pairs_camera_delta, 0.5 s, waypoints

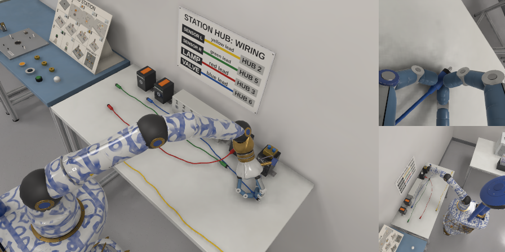R 236 251 1089, 26 93 26, -51 37 -78, 11, tips 0 -15 132, 9 6 130, -11 8 132. Base. Camera 970, 6 -68 -73

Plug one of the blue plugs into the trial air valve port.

position x=+1 y=-12 z=-14 rotation rx=+0.0 ry=-0.1 rz=-0.1 grip=-11 thumb thumb_x=+0 thumb_y=+7 thumb_z=-3 index index_x=-3 index_y=-3 index_z=-1 middle middle_x=+8 middle_y=-7 middle_z=-7 | base forward=+0 left=+0 turn_left=+0.0
